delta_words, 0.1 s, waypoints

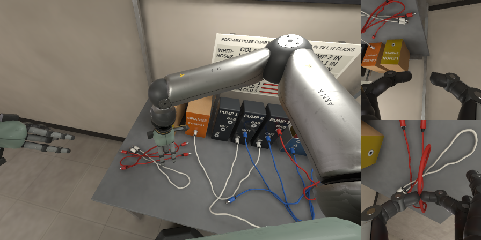R -72 538 341, -10 98 17, 32 19 -93, 0, tips 0 -11 129, 23 78 145, 0 7 132, -23 78 145. L -437 407 307, 32 74 59, -88 1 47, 26, tips 0 23 129, 23 -102 129, 0 -21 130, -23 -103 129. Base. Camera 738, 0 74 67, 100 0 0

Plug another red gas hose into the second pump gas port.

R left 1 up 2 tipaway 0t500510493i500500500m500482487r500500500 L right 1 tipaway 0 open 1t500500500i500500500m500499500r500501500 B500500500
